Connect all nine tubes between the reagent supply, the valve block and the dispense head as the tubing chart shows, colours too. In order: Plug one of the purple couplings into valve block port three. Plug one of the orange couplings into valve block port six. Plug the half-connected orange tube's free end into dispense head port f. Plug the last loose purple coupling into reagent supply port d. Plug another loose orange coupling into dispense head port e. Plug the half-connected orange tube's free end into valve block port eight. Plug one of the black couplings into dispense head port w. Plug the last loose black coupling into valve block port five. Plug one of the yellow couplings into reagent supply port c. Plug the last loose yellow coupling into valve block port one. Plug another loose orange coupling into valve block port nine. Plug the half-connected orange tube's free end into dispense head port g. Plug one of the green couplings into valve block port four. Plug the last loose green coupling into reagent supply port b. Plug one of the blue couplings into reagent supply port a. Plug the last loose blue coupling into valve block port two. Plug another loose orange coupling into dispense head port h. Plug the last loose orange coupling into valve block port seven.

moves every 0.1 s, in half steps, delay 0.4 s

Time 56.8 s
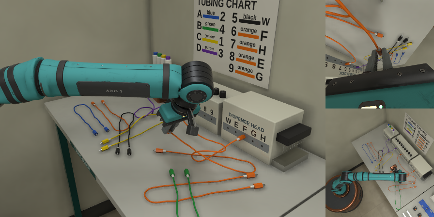C525 R502609444472582550412499452013

R583502507500604496500
R583506506501598496500
R572508505500580496500
R560512505500562496500
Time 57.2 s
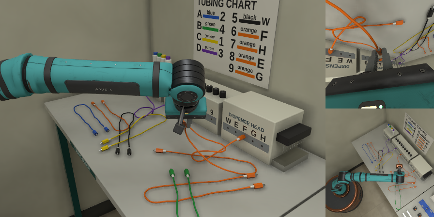C525 R514607446501581558400498504013

R551516506500546497500
R549524509499536499500
R556542517499530499500
R562556523498524499500
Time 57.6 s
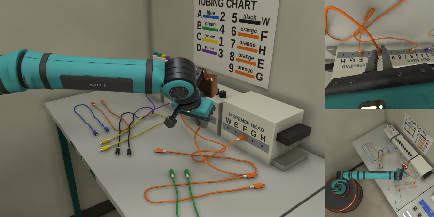C525 R528607447533581548419499558013

R558560527500516500500
R544550524
R523528516501504498500
hold
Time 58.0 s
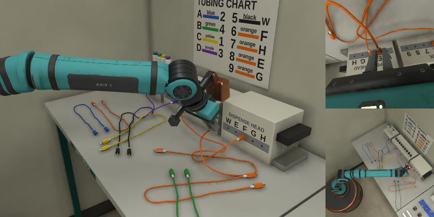C525 R539612449546581536439500579013

R499500502
hold
hold
R513498509502502497500
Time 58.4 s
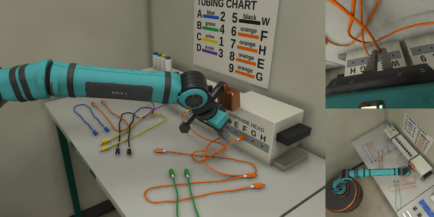C525 R547621453548581532445500583013

R525496517503502495500
R529496521503502495500
R526496519
R521494516
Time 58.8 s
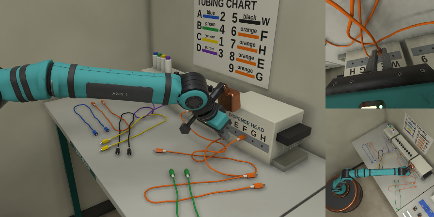C525 R548622453549581532445500583013

R519496515
R519496515
R519498515
hold
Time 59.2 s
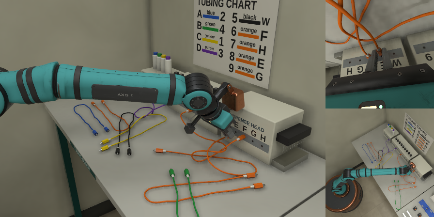C525 R552622455551580533446500584013

hold
R502498501
R497498498
R495498497
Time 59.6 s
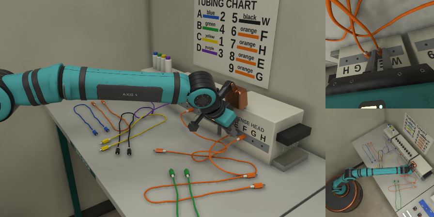C525 R555621458550580533445500584013

hold
hold
hold
R496498500500500500515
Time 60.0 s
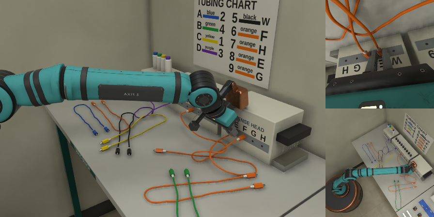C525 R555621458551580533446500584013

R496498500500500500514
hold
R496494500
R491486496
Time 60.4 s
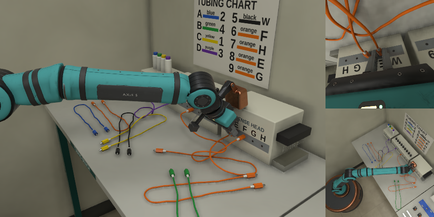C525 R555621458552579533446500584013

R479474489
R460454477500496500500
R436434466499490502500
R422430466499470502504
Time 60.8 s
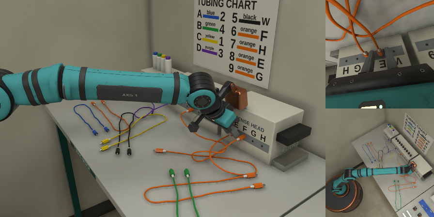C525 R555622457551579533446500584027

R417444476495446504500
R419470488494420505500
R421490500492402506500
R420498505493392507500
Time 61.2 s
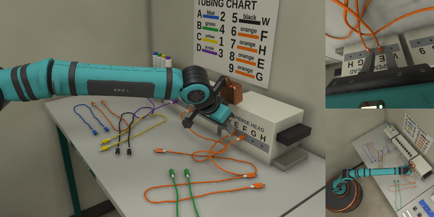C525 R548614454550579535443500582028

R417498506493388504500
R417498506493388503500
R416500503490388503500
R418500502490388501500
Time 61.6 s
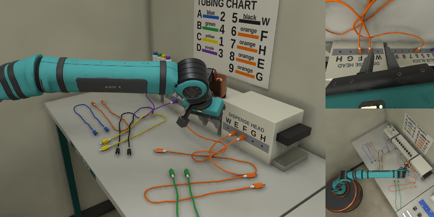C525 R536609452533582547417501556031

R416500501490386500500
R416502499490386500500
R417502498492388499500
R418518498491398495500
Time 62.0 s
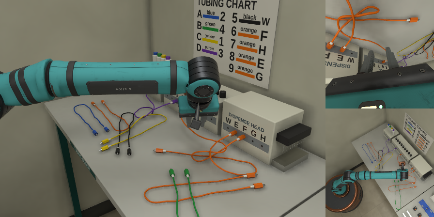C525 R521610452495585552401502488031

R420544499489414491500
R428560501490438492500
R444564500497464500500
R465550500501484506500
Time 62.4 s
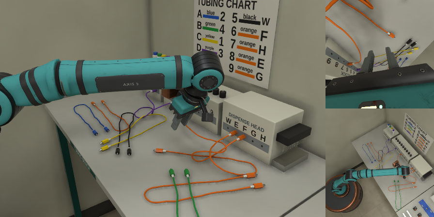C525 R508610452468588535428501431031

R483528498
hold
R496500500
hold
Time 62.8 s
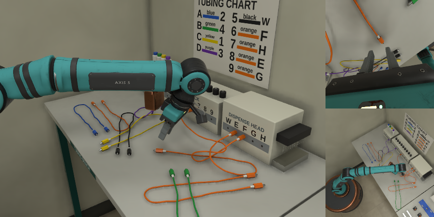C525 R497620452461590520455500411031

hold
R492508502502500504500
R488520503504500507500
R483536506506498513500
R483546506507498514500
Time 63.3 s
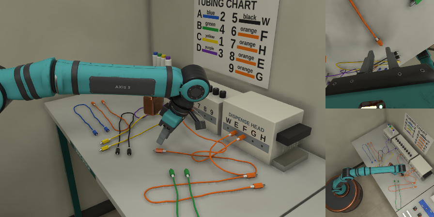C525 R496623452459589520456500410031

R485546505506498513500
R490538503
R494524501
R496510502501500502469
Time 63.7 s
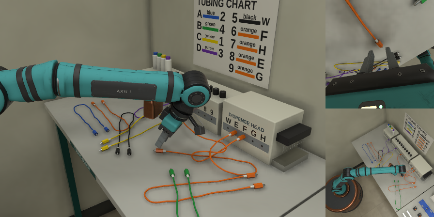C525 R494627453455587522456500410031

hold
hold
R497498499
R497494499499500498500
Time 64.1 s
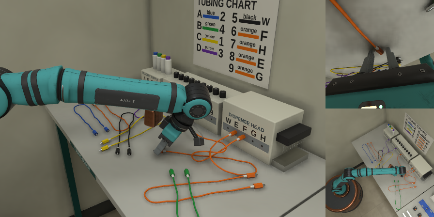C525 R493633453451584523457500410029

R497480499497500495500
R497458499495500489500
R496426502493502486500
R498404505493508486500
R507396514497530495500
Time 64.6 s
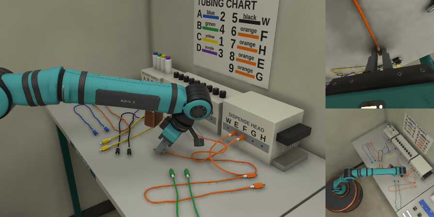C525 R493633453451584523457500410013

R516402523504554504500
R527422533510578510500
R531440539512594511500
R535458544510604505500
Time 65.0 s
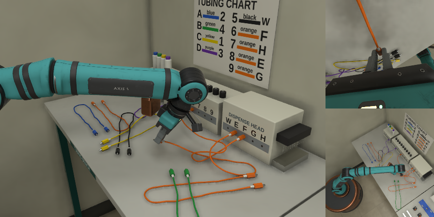C525 R493622454458588521454500411013

R536470546506608503500
R539478547503610499500
R541486545503610499500
R542492545501610496500
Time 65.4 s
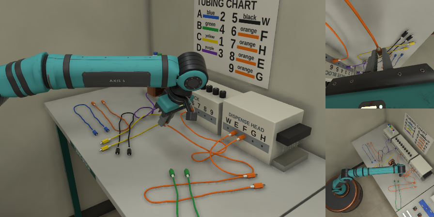C525 R498610459467585541421499439013

R541496543500608496500
R542502544500606496500
R541506543501602496500
R536508540501588497500
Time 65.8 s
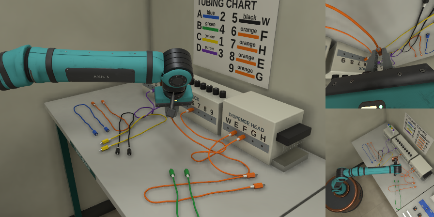C525 R505607467497584554400499497013

R530510534501572497500
R527514530500554497500
R528524529500542497500
R539542535499534499500
